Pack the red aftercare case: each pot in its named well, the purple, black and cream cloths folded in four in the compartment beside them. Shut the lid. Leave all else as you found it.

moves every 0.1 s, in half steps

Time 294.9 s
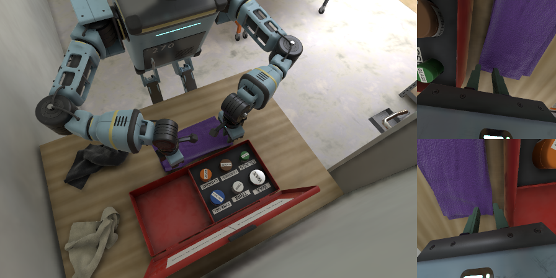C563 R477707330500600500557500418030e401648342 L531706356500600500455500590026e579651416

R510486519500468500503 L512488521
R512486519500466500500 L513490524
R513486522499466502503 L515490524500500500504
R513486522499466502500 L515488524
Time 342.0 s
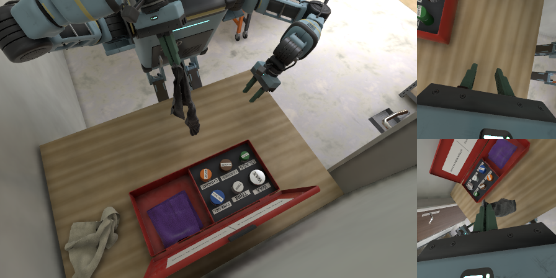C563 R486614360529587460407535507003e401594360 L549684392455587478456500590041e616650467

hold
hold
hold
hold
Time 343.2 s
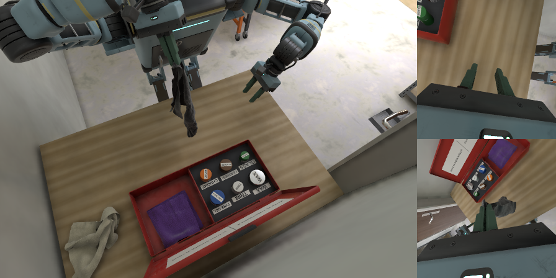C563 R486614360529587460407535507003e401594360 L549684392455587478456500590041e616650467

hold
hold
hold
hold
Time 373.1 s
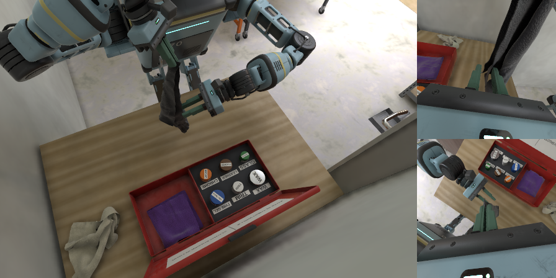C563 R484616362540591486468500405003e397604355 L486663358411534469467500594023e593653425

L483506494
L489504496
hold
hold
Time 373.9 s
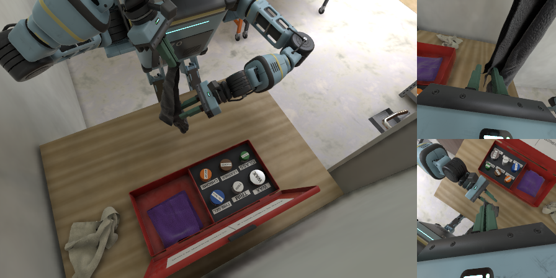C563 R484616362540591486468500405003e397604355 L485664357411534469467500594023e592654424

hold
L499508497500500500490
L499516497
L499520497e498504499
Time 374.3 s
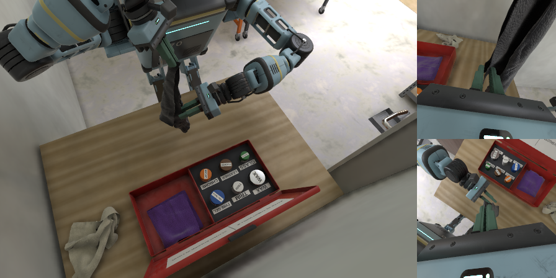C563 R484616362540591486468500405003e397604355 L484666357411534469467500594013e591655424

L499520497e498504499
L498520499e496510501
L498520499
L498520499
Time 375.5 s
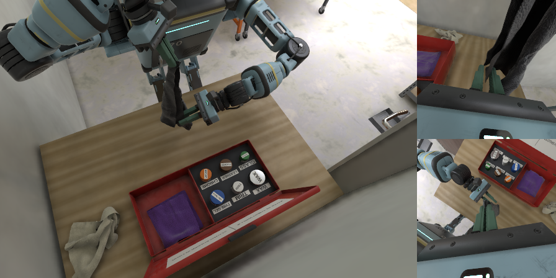C563 R484616362540591486468500405003e397604355 L484675356411534469467500594013e590660425

hold
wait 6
L496502501
L494502500
hold
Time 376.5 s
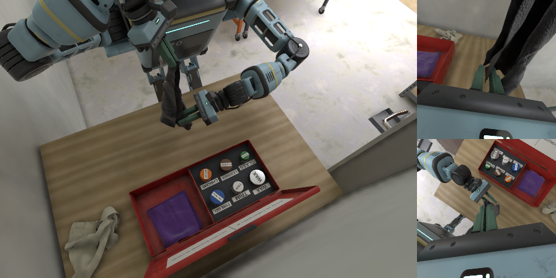C563 R484616362540591486468500405003e397604355 L483675356411534469467500594013e590660424

hold
L500500500
hold
L500500500500500500487
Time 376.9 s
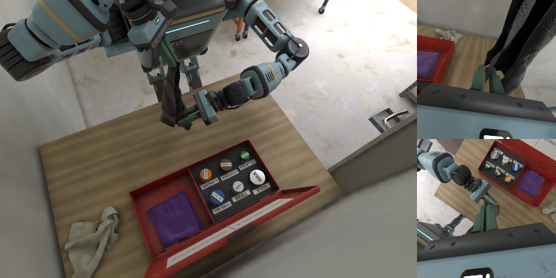C563 R484616362540591486468500405003e397604355 L483675356411534469467500594013e590660424

hold
hold
hold
hold
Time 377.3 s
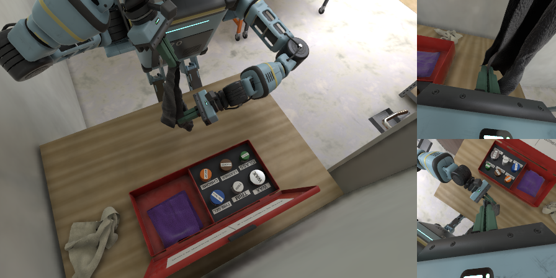C563 R484616362540591486468500405003e397604355 L483675356411534469467500594002e590660424

hold
hold
hold
hold
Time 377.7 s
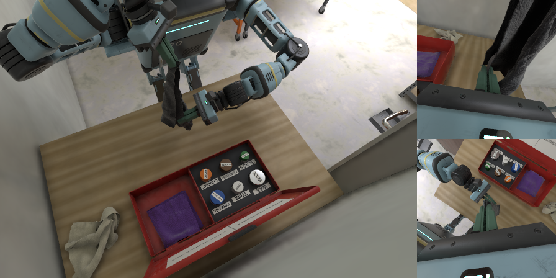C563 R484616362540591486468500405003e397604355 L483675356411534469467500594002e590660424

hold
hold
hold
hold
hold
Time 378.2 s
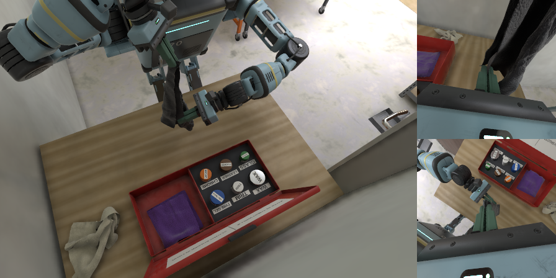C563 R484616362540591486468500405003e397604355 L483675356411534469467500594002e590660424

hold
hold
hold
hold
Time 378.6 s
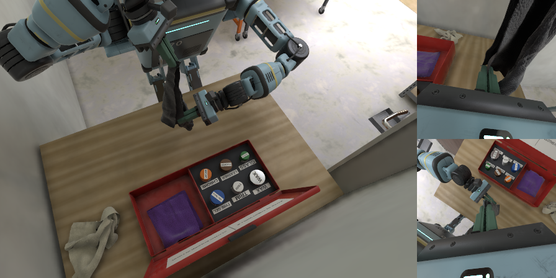C563 R484616362540591486468500405003e397604355 L483675356411534469467500594002e590660424

hold
hold
hold
R499502497504506499500 L509496503501500496500
R498502495508512501500 L519492507503498492500
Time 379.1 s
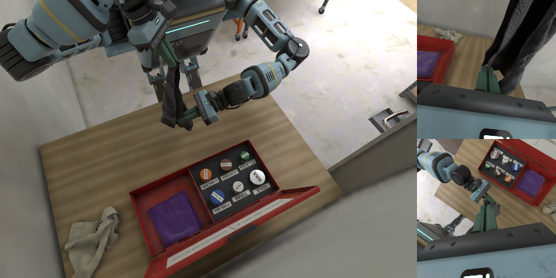C563 R484616362540591487467501406003e397604355 L484674356412535469466500594002e590659424

R497504490513520500500 L530486511504498489500
R495504490516526502500 L540482514505498485500
R495506490518528502500 L545482516508498484500e526446516
R496504488516528502500 L545482516508498484500
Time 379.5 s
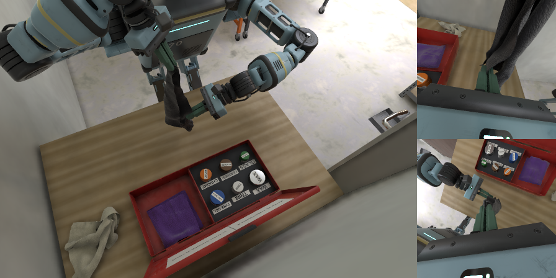C563 R483617360537592490450511414003e397605355 L492671359416545468465500594002e596649427

R496504488517528500500 L543478515506498483500
R494506487519528500500 L543478515506496483500
R494508487518528502500e492498504 L541478515508496484500
R494508487518526502500 L541478515507498486500
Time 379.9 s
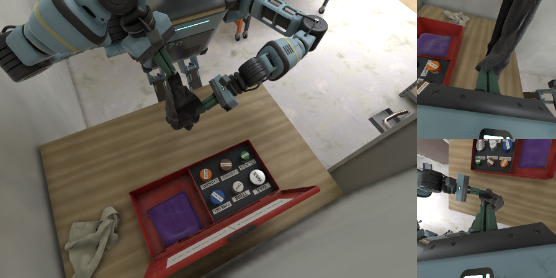C563 R482619357535594495433521429003e396605355 L502666362424557469462500593002e600640431

R494508487517526500500 L540474512505498485500
R495512485516528502500 L536472511506498483500e506452513
R495514485516528503500 L533472510508498484500
R495514485516530503500 L529474508508498484500
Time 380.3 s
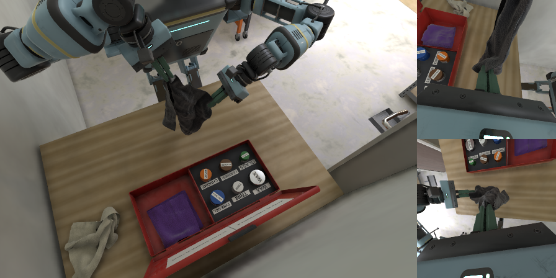C563 R481621354533594500420528447003e395606355 L510660365432567471461500592002e602631435

R495514485515530505500 L528474506508498484500
R493514485513530505500 L524472504508498484500
R493516485513530507500 L522472504508498484500
R493518485513530507500 L520472505508498484500
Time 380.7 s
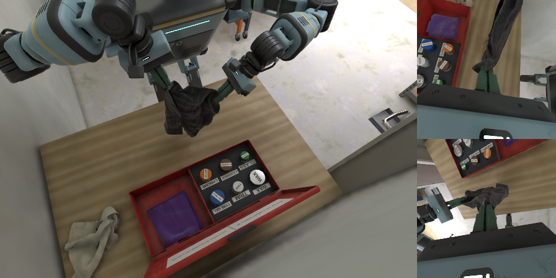C563 R479624351530595503409530471003e394607355 L515654366441576474459500591002e601623435

R493518485513530507500 L520470503508498484500
R493518483513530507500 L520468503508498484500
R493520483513530507500 L518466502508498484500
R493520485513530505500 L516466502508498484500e482460496
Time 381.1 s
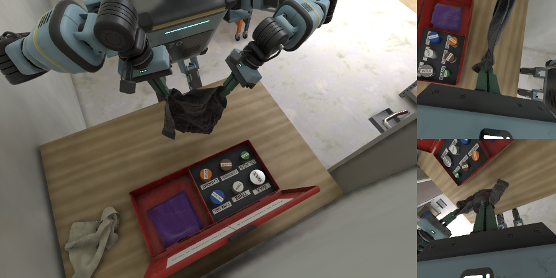C563 R478628348527596505404527492003e394608355 L519648366450583477458500591002e598616434

R491520484513530505500 L518466502508498484500e480460495
R491520484513530507500 L518466502508498484500e479462495
R493520483513528507500 L518468502508498484500e479464495
R495520483511528506500 L519468500508498484500
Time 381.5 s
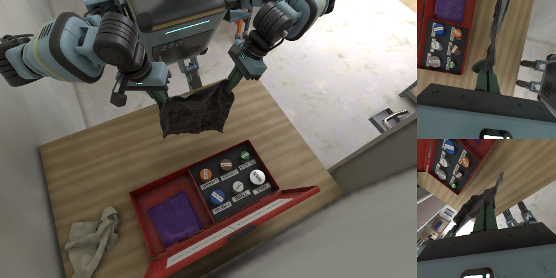C563 R475633344524597509404522519003e393609355 L524640367462591482456500590002e594608433

R496516488509524505500 L513474500507498487500
R494512492508516503500 L508484501505498491500
R498504495504508501500 L506490502
hold
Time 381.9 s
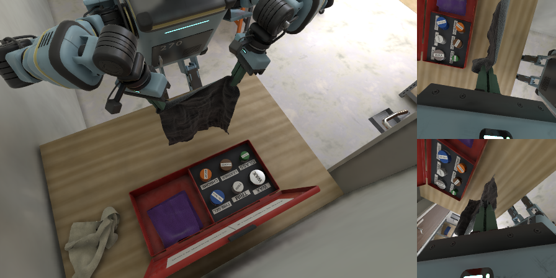C563 R475635342523597512407518533003e393610354 L526636367469594485456500590002e591604432

hold
hold
hold
hold
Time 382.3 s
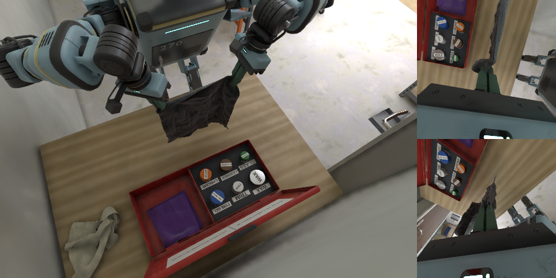C563 R475635342523597511407518533003e393610354 L526636367469594485456500590002e591604432

hold
hold
hold
hold
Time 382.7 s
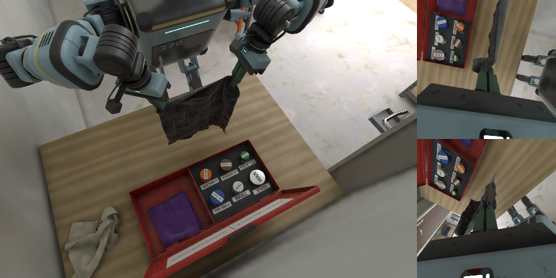C563 R475635342523597511407518533003e393610354 L526636367469594485455500590002e591604432

hold
hold
hold
hold
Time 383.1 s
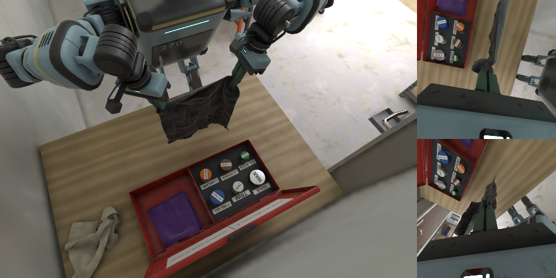C563 R475635342523597511407518533003e393610354 L526636367469594485455500590002e591604432

hold
hold
hold
hold
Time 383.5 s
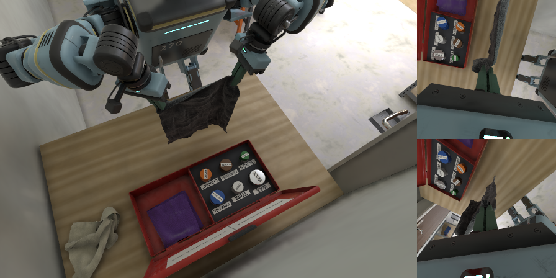C563 R475635342523597511407518533003e393610354 L526636367469594485455500590002e591604432

hold
hold
hold
hold
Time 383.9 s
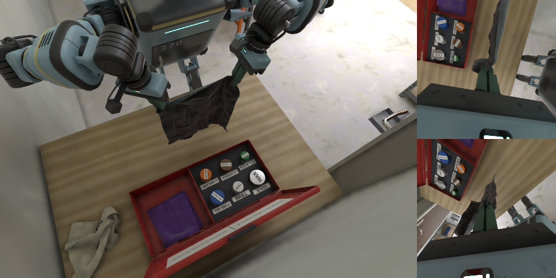C563 R475635342523597511407518533003e393610354 L526636367469594485455500590002e591604433

hold
hold
hold
hold
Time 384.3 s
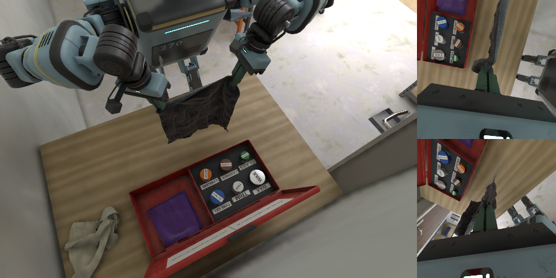C563 R475635342523597511407518533003e393610354 L526636367469594485455500590002e591604432

hold
hold
hold
R501502498 L501500498
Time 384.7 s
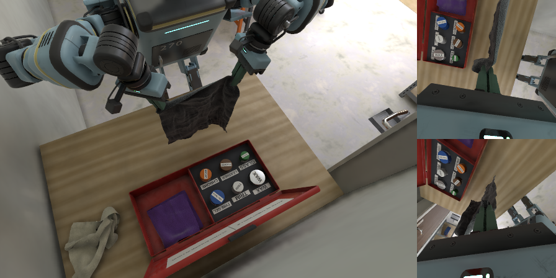C563 R475635342523597511407518533003e393610354 L526636367469594485455500590002e591604432

R505510491 L505508491501500498500
R509518482499500502500 L510516482502500494500
R512526472498500506500 L516524474505500493500
R517532466498500506500 L520530467505500491500
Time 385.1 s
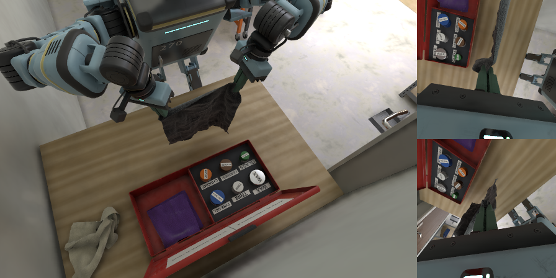C563 R477640338520597511407516533003e395611353 L528640363473595487456499590002e589605430

R520536462496500505500e524504492 L523534466503500491500
R517536464496500505500e524502494 L522532468503500491500e485506482
R514540471496500505500 L518536474503500491500e485506482
R509546480496502505500 L513540481503500491500e489510483
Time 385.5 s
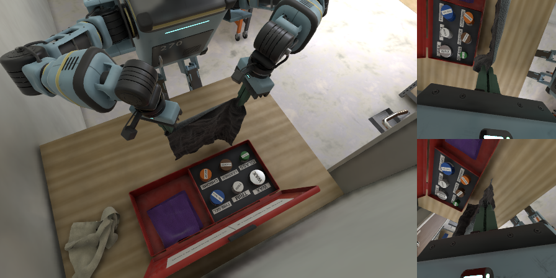C563 R480649330517598508406513532003e400612351 L533647356480597490456500590002e586607425

R500552494 L503552497e501516492
R492554510 L493554513
R488554523 L487554525
R485550531 L484548533
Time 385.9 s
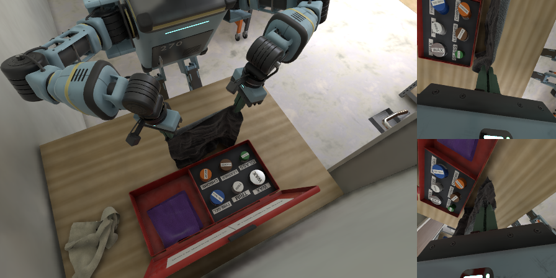C563 R478660333516598507406513532003e397617350 L531659359481598490456501590002e588611425

R482550534503500503500 L483548536504500499500
R481548536506498506500 L481548536507500498500
R478546539509498512500 L480546539509500499500e506508502
R477544541511498512500 L478542543511500500500
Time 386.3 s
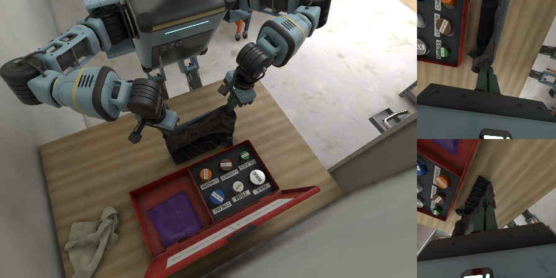C563 R474671342510599512405506532003e393621351 L527669368482598495456496590002e590614426

R476540543512500513500 L478538545511500500500
R476540544512500515500 L476540544511500500500
R476540544512498515500 L476538544511500498500
R478542545512498513500e501508498 L476538544513502498500e496510492
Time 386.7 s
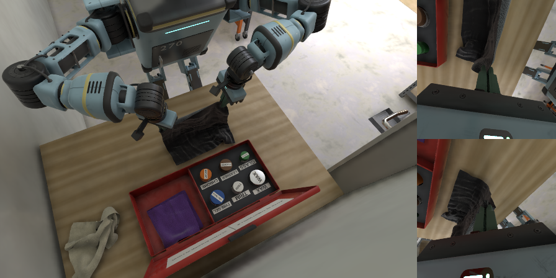C563 R469680352500598522405493531003e393624350 L522678378484599503456490589002e590617425

R476538544512498513500 L475538546513502500500e494508492
R476534544511498512500 L475536546511500500500
R475532546509500510500 L477530547509500499500
R476526544506500506500 L478524545
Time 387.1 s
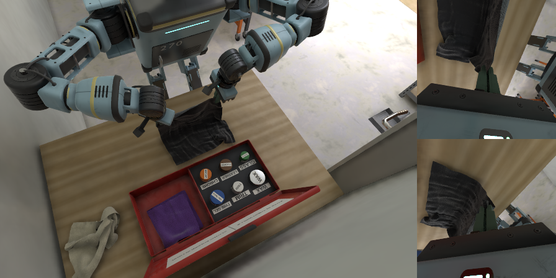C563 R464687362493595529406484530003e392627350 L517686388484598511456483588002e589619423

R476520544 L476522544
R478518545 L476518544502500501500
R478518545 L475514546e498494499
R476516544 L476514544
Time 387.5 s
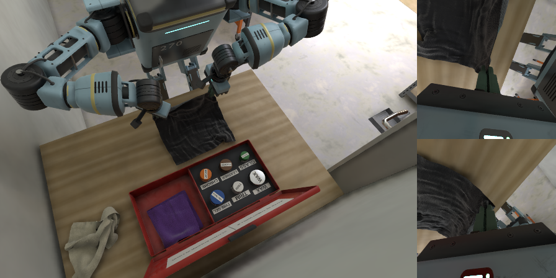C563 R459691372492595529406483529003e388629351 L512690398484598511456483588002e589619423

R476514544 L478514545
R476512543 L476512544
R480510538 L480510538
R486508529e494498504 L486508529
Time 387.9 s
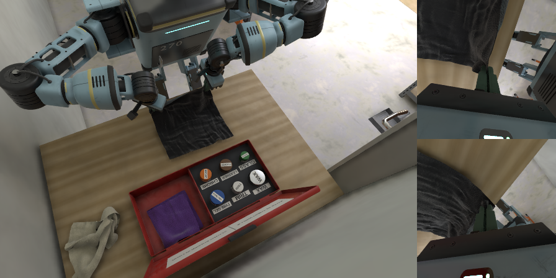C563 R455693381492595529406483529003e384631353 L508692407484598511456483588002e588619422

R493504514501500503500 L493504514
hold
L500500500
hold
hold
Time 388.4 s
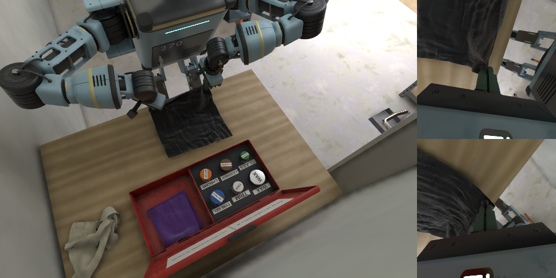C563 R454694382491595530406482529003e384630353 L507693408484598512456483588002e587619421

R505500491498500499500 L507498487501500498500
R512498479494500500500 L513498475503500497500
R518496468492500499500 L522496461506502496500
R523494459492498499500 L528496452506502496500e497502497
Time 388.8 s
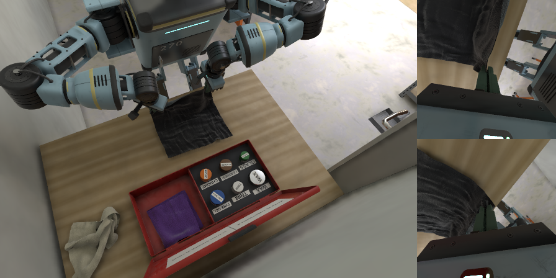C563 R456693379491596527406483530003e386630352 L509692404486598513456482588002e587620421

R527496454489498500500 L530498447506502494500e494500494
R527502454487500500500 L531502447506502494500e491504490
R524508456 L529510449504500495500e493508489
R524514457496500501500 L528514452e495512490
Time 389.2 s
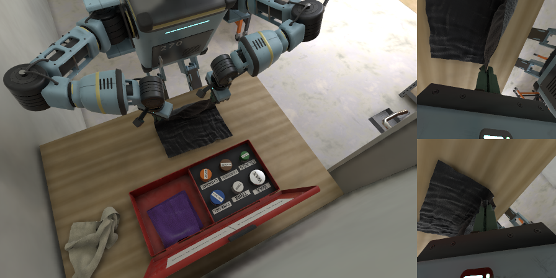C563 R462694368491598520406485530003e391629350 L516692391490598518456479588002e586621419

R523520459 L526520456501500498500
R522524463 L524524457
R522526463e522504493 L523526459
R522528463 L523530459
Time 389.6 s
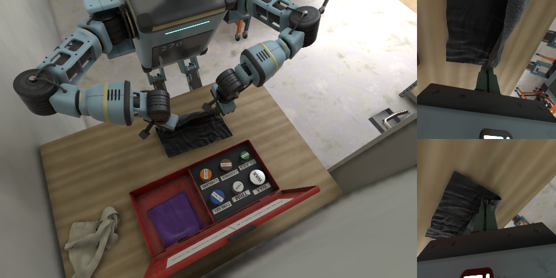C563 R466699359490598519406485530003e396631348 L521697382491598519456479588002e585625418

R522528463 L522530461
R521532465 L522532463
R518528468 L518528466
R513528475 L516528474
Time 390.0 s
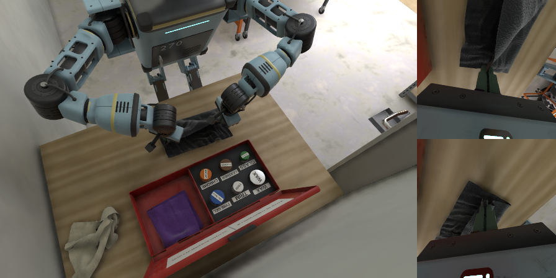C563 R470704352490598519406485530003e401633346 L525703374491598519456479588002e583631416

R512526479 L512528479
R513526481 L512526479
R511528481 L511528481e492512493
R510528482 L511528481
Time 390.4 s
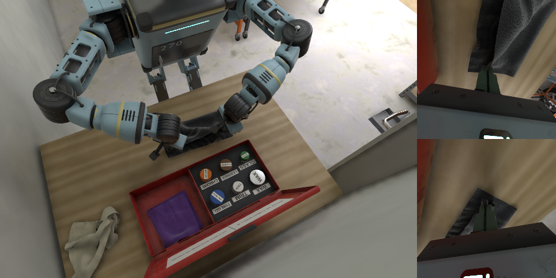C563 R473711347490598518406485530003e404637345 L528710369491598519456479587002e581635414

R509526486 L510526482
R507520487 L509522486
R503512491 L505514493
R501504496
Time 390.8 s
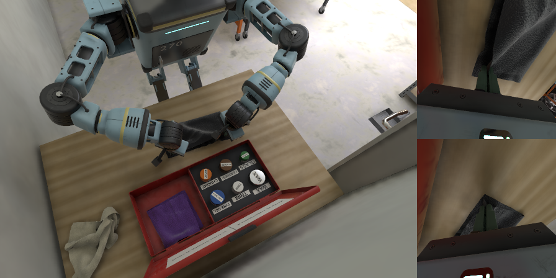C563 R474716344490598518406485530003e407639345 L530715366491598519456479587002e580638413

hold
hold
R501500498500500500517 L501498496500500500517
R499498496500500500524 L505496491500500500524
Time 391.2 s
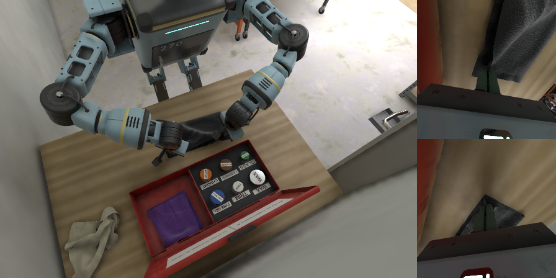C563 R474716344490598518406485530003e407639345 L530715366491598518456480588002e580638413

R499488496 L505488491
R500476494 L507476492
R501460496e497476501 L511460493
R503450499e497472501 L514450496499500502500
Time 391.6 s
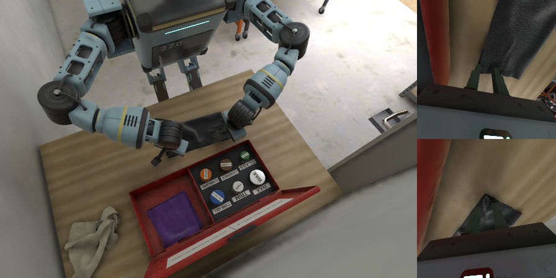C563 R474711343490598518406485530027e406637345 L531709363491598518456480588026e580635413

R507456505499492497500e497478501 L515452505496500505500
R511470512497484497506e502484501 L515460512491500507500
R517480519496476494500 L516464514486498510500
R523490525494470494504 L519470519485498512500
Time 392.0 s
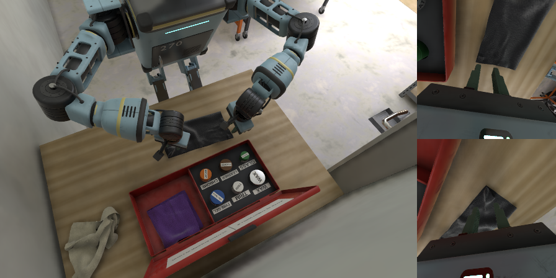C563 R477703345492598515403489520033e407633345 L535700365486598512457483589026e588630419

R526494528494468494500 L519472524485498514500
R528492529494468494505 L520472526483498513500e551484559
R525494530494468494500 L522472527483498513500
R525494530492468493504 L520472526483498513500
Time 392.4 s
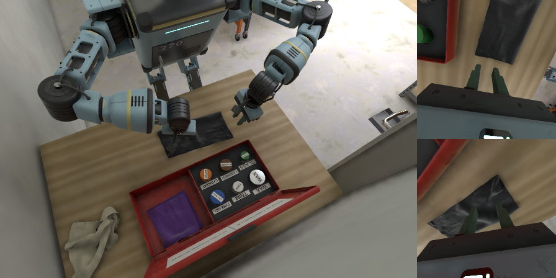C563 R483702351493599508400494496042e411631345 L540693371476597499457490590026e599628431

R527496531493468491500 L518474526482498515500
R528494529494468492504 L519472524482498515500
R524498528494468494500 L521474524485498514500
R523502525494472494500 L520474526485498512500
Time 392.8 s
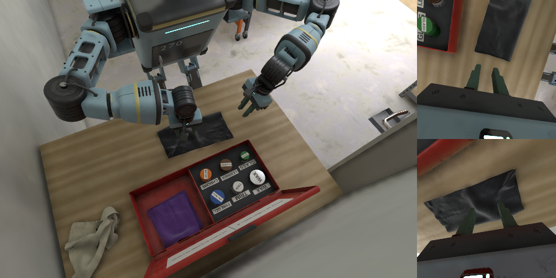C563 R488701357498600502404498472050e415631344 L544688376466593486456497590026e608629445

R525508526496482494500 L524472534490498509500
R525514526499492497500 L528470542
R523522525e536506500 L528470546499500502500
R522526523e530506500 L526472545e517488555
